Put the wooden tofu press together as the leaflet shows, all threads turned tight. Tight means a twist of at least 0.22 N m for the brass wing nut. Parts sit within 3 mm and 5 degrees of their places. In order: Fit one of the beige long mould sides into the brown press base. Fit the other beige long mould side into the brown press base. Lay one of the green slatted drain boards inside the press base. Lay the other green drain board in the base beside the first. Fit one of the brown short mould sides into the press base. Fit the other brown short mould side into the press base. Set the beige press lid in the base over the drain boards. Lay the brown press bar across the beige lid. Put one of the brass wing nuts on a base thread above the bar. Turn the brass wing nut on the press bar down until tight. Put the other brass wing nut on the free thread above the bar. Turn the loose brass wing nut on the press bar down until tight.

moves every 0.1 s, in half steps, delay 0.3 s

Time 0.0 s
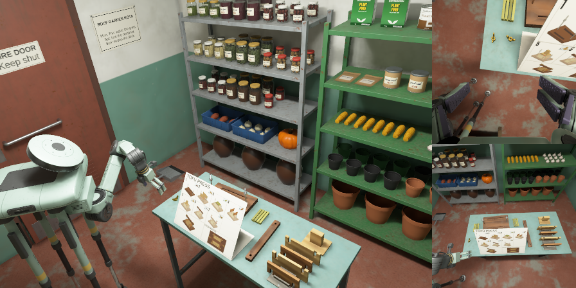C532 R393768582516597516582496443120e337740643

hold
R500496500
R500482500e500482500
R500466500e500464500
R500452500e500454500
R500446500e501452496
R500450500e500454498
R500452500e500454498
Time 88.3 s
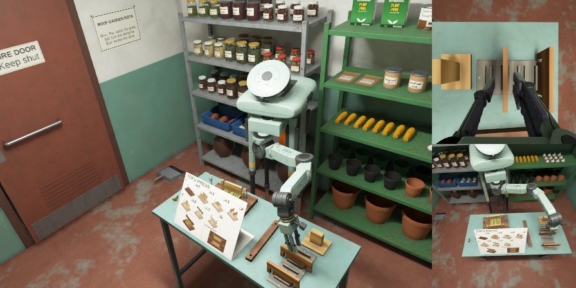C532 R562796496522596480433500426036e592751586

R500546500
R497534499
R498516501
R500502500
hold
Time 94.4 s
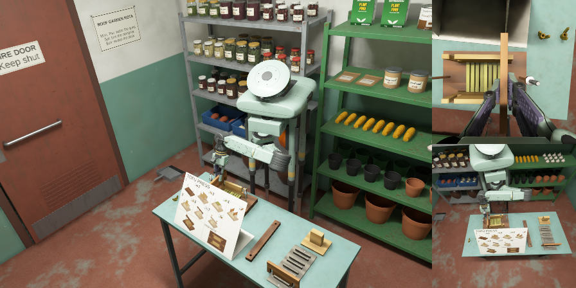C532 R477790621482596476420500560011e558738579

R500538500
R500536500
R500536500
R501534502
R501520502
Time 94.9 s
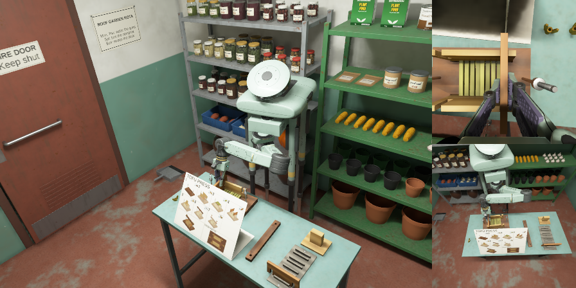C532 R477800621482596476420500560011e558742578

hold
hold
R500500500500500500519
hold
hold
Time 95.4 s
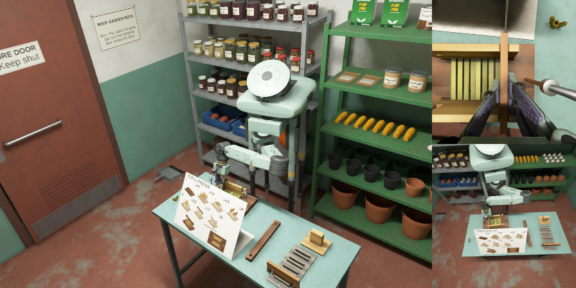C532 R477807621482595476420500560011e557744577

hold
hold
hold
hold
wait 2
R500472500e503496501
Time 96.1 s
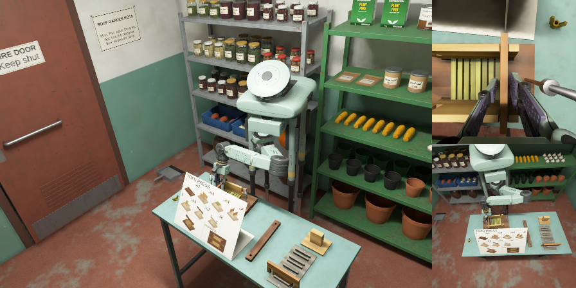C532 R477807621482595476420500560030e557744577

R503444496e508488507
R515430489499502498500
R530434481500506496500
R549436461498514492500
R563442444498524488500
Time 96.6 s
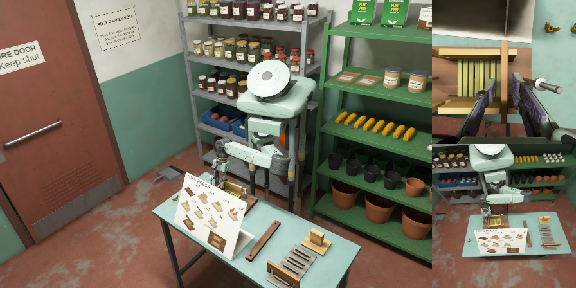C532 R478799621482595476420500560031e558743578

R567450431497528486500e592516522
R564456421496530484500e592500533
R562462415496530484500e592486545
R558466411497530483500e575490540
R555470405497530483500e565484542
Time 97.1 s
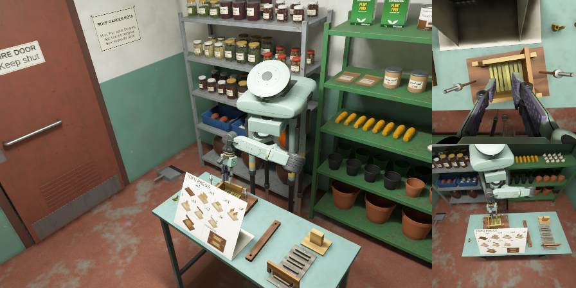C532 R492784608486596477433508574031e577744581

R552474405497530483500e549488534
R551478403496530484500e540482535
R547482400497530486500e527490524
R545484397498530485500
R543486396498530485500e507494508
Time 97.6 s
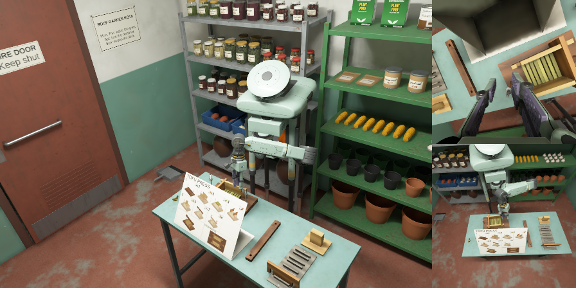C532 R507775584494597478457517589031e596741592

R541492397498530485500e501480511
R540492395498530485500e494488501
R539494393498532485500e484502488
R536498393500532484500
R535502394501530486500
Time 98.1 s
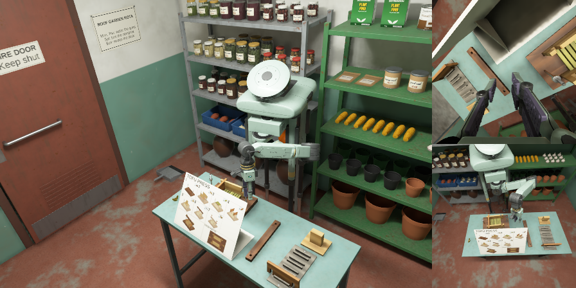C532 R518772557501598479485521597031e600739596

R534504392501530486500
R535508394501530486500
R532510393500530484500
R529514392500532484500
R527516393501532486506
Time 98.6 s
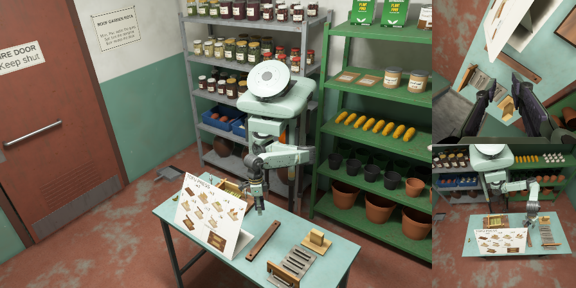C532 R528772529507598480515518597031e594740591

R528522395501530486500
R527528393503530485500
R524534395503530485500
R521540399503530485500
R516544418502526487500
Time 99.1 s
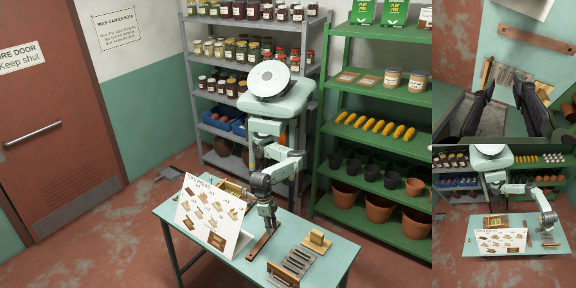C532 R537776501514597481543512590037e581742584

R512544436501522490500
R508546445501520490500
R504552459500514491500
R501560472499508494500
R502542483498504497500
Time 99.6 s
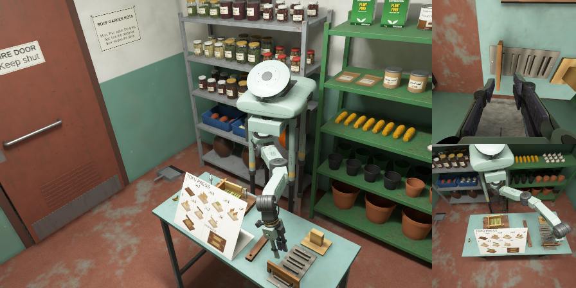C532 R542786480519596481563502578037e557748576

R498518492
hold
hold
hold
hold
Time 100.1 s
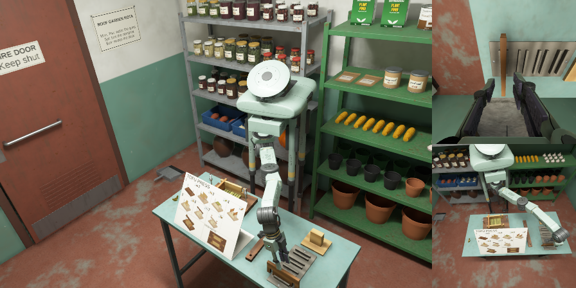C532 R543796475522596480567500574037e546754574

R499520498
R499540498
R499554498
R499550498
R500546500
R500544500
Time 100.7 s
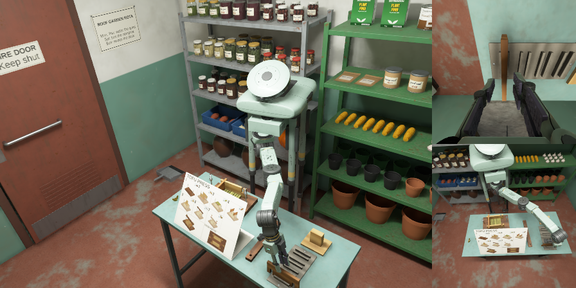C532 R543801474522595480567500574037e548756574

R500528500
R500510500
hold
R500498500500498500464
hold
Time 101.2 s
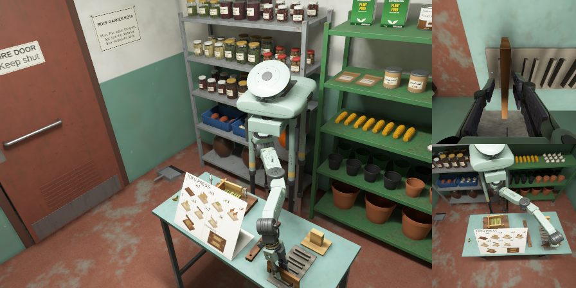C532 R543811474522596480567500574037e553761573

hold
hold
hold
hold
hold
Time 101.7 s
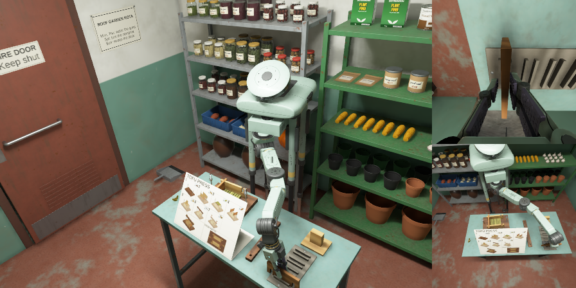C532 R543811474522596480567500575019e553761573

hold
hold
hold
R500472500
R500440504501498502500
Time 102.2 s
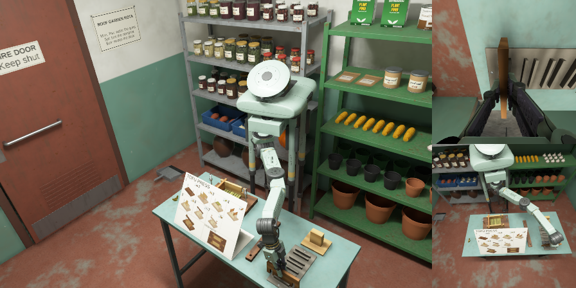C532 R543811474522596480567500574012e553761573

R504416523502488503500
R507410546501476506500
R508418567501470506500
R506424581503466505500
R503432592503464505500
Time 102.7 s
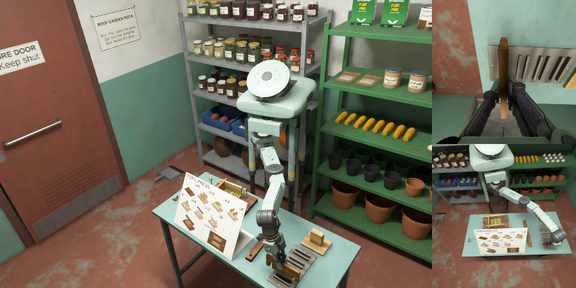C532 R543801476522596482564500577011e552756574

R502438598504464507500
R497444600506464506500
R493448602505464504500
R488454601504466503500e546462534
R485456605505464504500e543460536
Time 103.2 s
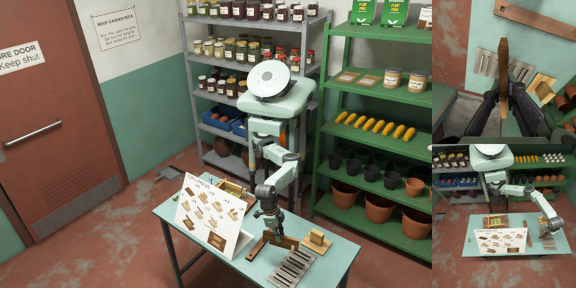C532 R544780500521597489536503593011e574744580

R481460605506464503500
R476466605505464502500
R471468608504464500500
R469470604504466503500
R464474605504464503500
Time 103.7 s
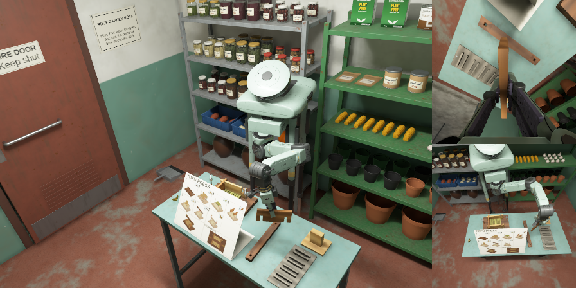C532 R540768526521598498506501600011e587735589

R460480605504464500500
R456484605506464499500
R450488603506464499500
R448494600505464497500
R444500600503464498500
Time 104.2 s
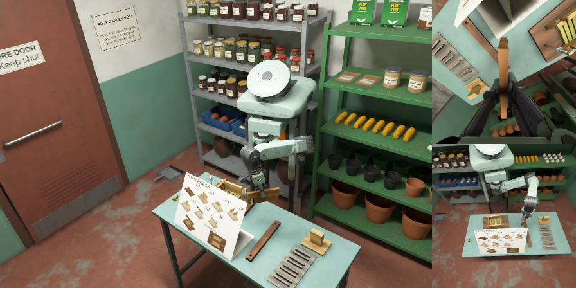C532 R532762550520598504478500598011e592728596

R439508596503464498500e483488498
R439518591505464497500e477512476
R435532584505466497500e470528462
R436544579504466495500e466526464
R441562567504466495500e467534461
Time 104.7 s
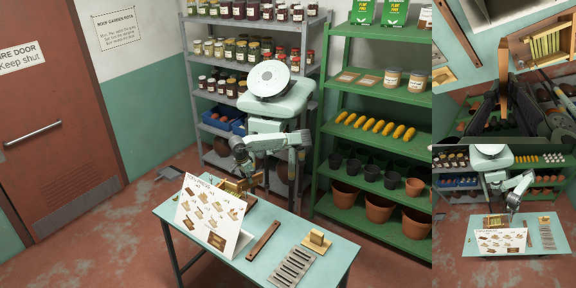C532 R519761576520597513449499586011e589721599

R451576552504468495500e471540461
R467582535503474496500e482538469
R482570517502486499500
R492542507
R498514501500498500500
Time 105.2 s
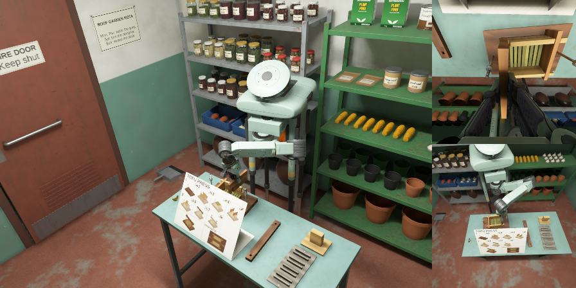C532 R503775595519596522425500567011e581728590

hold
hold
R499510503
R499518503501498502500
R499520503
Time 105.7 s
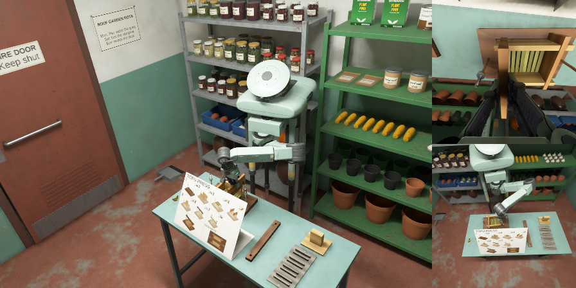C532 R501784597519595523421500561011e580732587

R500518500
R500518500
R500518500
R500526500
R500534500
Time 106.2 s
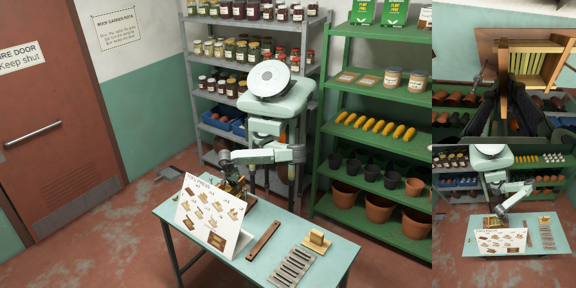C532 R501789598518595524420500561011e580734587

R500538500
R498538501
R500538500
R500538500
R500538500
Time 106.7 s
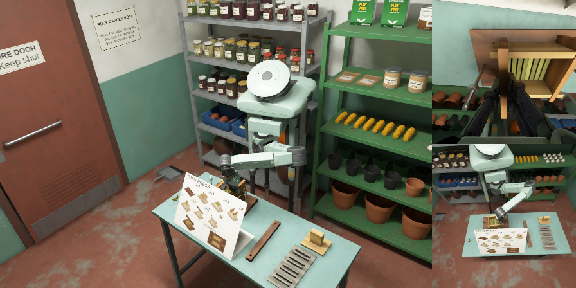C532 R501797598518595524420500561011e581737585

R500532500
R500520500
R500506500
hold
hold
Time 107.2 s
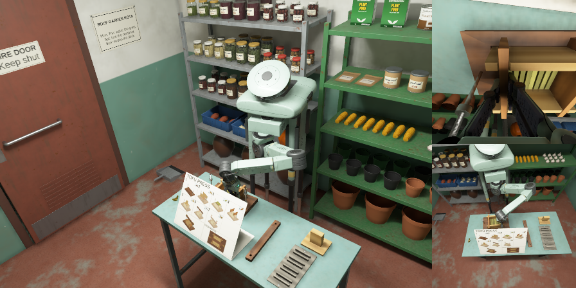C532 R501806598518595524421500561011e580741584

R500500500500500500519
R500498500
hold
hold
hold
hold
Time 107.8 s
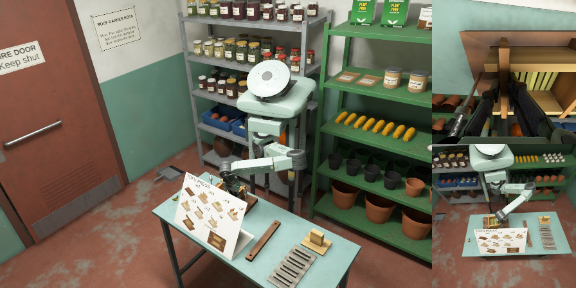C532 R501806598518596524421500561019e580741583

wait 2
R500474500
R500444500
R498422505498500501500
R501416511498500501500
R511406508495502503500
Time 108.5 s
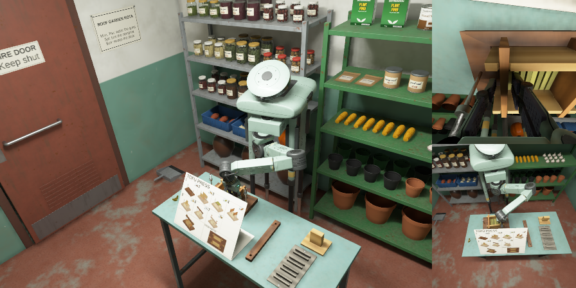C532 R501805598518595524421500561030e580741584

R525404500492502507500
R548416480490502510500
R569434459490502510500
R582460443490502508500
R586478433490502508500
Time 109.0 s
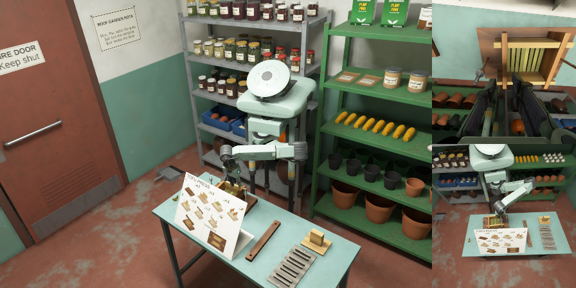C532 R503782599515597520421500561031e584731590

R589494430489502509500
R586502429489502509540e566536541
R585510427489500509540e562518553
R587514426488500507540e556506560
R587518426488502507540e551520550
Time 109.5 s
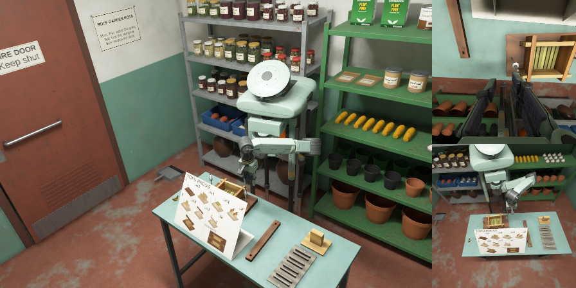C532 R524772585506599510422498563031e604736601

R581522427489502509540e543520545
R582526425489502509533e537512546
R583526426488502507500
R582526429486502508500
R582530425487502510500
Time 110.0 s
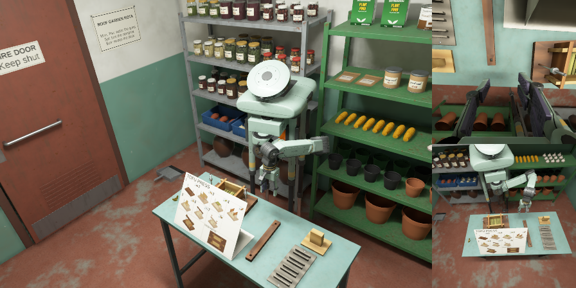C532 R546775566498600501423498564060e618741613

R582532425489502509500
R578532427488502507500
R581534427486502508500
R577534429486502508500
R576536430488500507500
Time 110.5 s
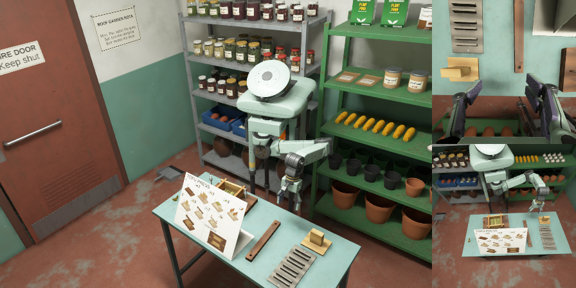C532 R567782546489599491424498566084e626750620

R574536431488500507500
R567532440490500506500
R552524453
R528514473
hold
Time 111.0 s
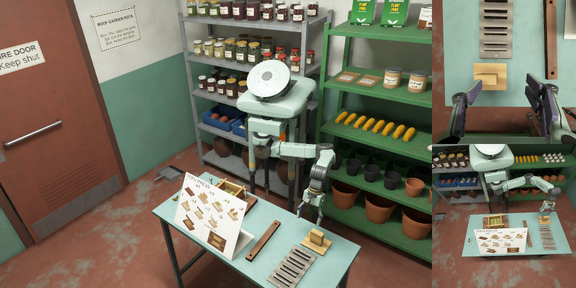C532 R588791528482597481425499567084e628760620

hold
hold
hold
hold
R498520497
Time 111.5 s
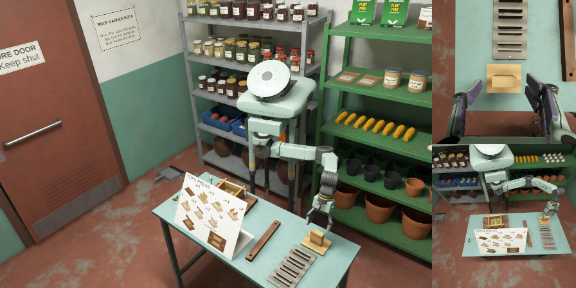C532 R595795521481596479425500567084e627763618

R495540496498502501500
R495552496
R499548498
R500546500
R500542500
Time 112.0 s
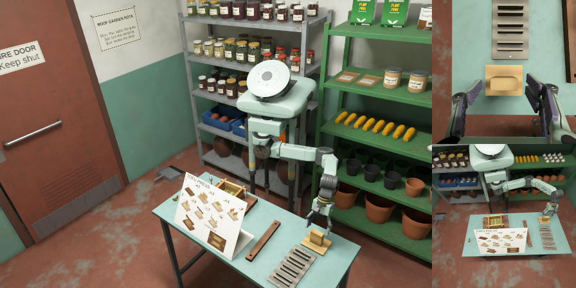C532 R594800521480596478426500567084e627765619

R500528500
hold
hold
hold
R500500500500500500460
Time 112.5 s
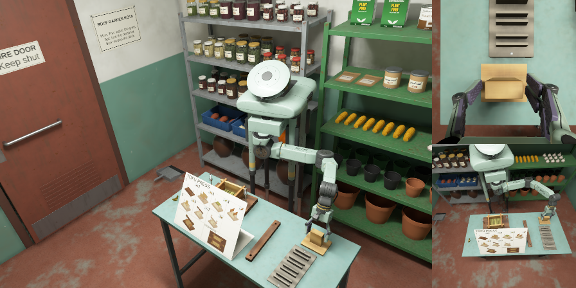C532 R594810521480596478426500567084e628771620

R500500500500500500460
R500500500500500500460
R500500500500500500460
R500500500500500500460
R500500500500500500460
R500500500500500500490
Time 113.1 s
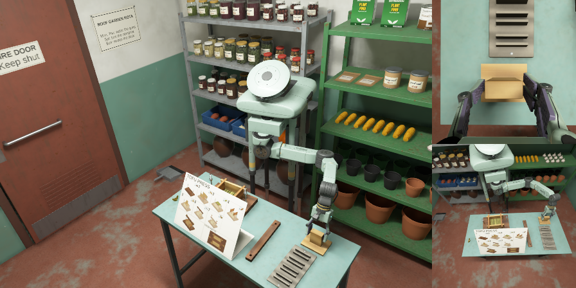C532 R594810521480596478426500567073e628771620

R500500500500500500490
R500500500500500500490
hold
hold
hold
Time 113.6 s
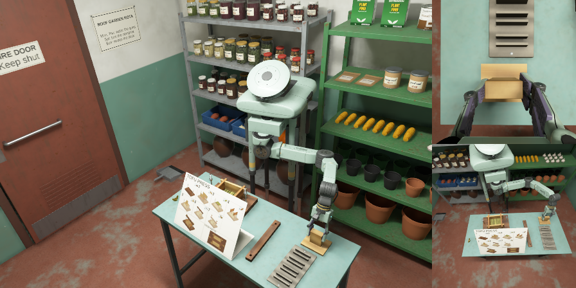C532 R594810521480596478426500567060e628771620

R494470506
R484440513
R463424532500498500500
R442426548
R429430558
R423434563501498502500
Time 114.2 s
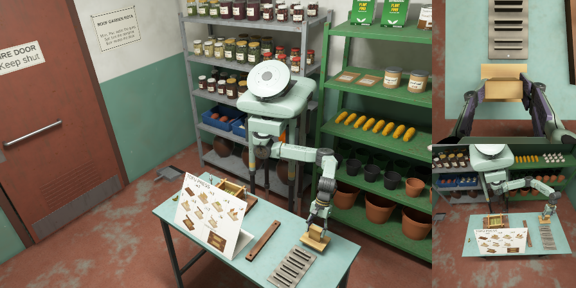C532 R592802523481596478426501567059e628768620

R421442567
R421446567
R421450567
R417452569503498501500
R415454570
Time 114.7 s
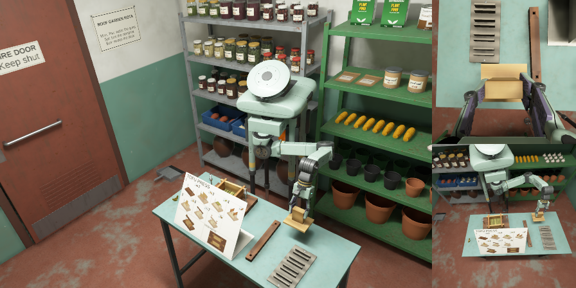C532 R573785539481595477424501565059e630758624

R414456571
R417460569500498500500
R415462570
R412464572
R414468571501500502500
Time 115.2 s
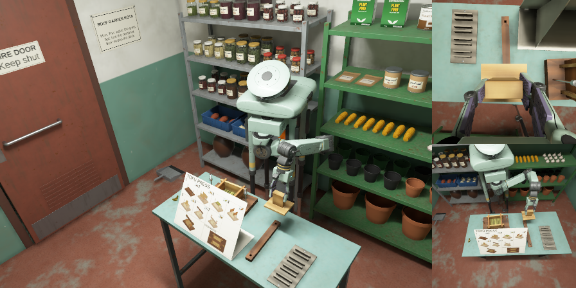C532 R552773557482596477424500564059e628748625

R410470573501498502500
R411474575e464458472
R409480576e455480445
R410484573501500502500e445498423
R412492572501498502500e437488428
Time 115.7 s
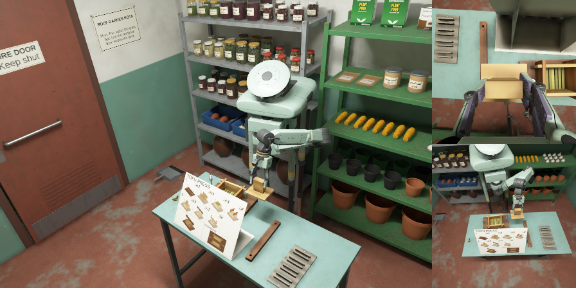C532 R532765574482596477422501563059e621735622

R410500573e426480434
R411512575e414484429
R415526573501498502500e404502418
R425548563e407516424
R437568551e414530431
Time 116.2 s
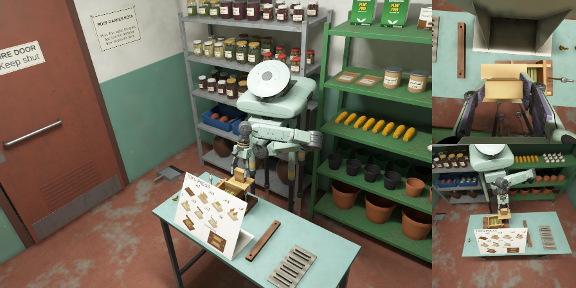C532 R508762594482595476421501562059e606729606

R459576534e440534451
R478572519e471526473
R494544506
R498516501
hold
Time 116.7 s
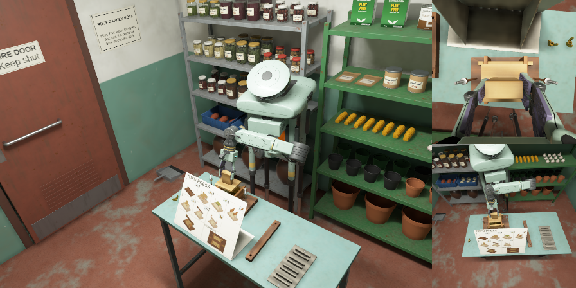C532 R490778609482595476421500561059e583733588

hold
R501508497
R500516496499498498500
R499520498
R498518501
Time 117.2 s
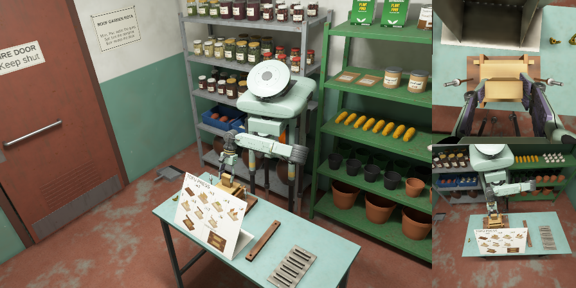C532 R489782610482595477421500561059e582735587

R500518500
R502520499
R500528500
R500536500
R500538500
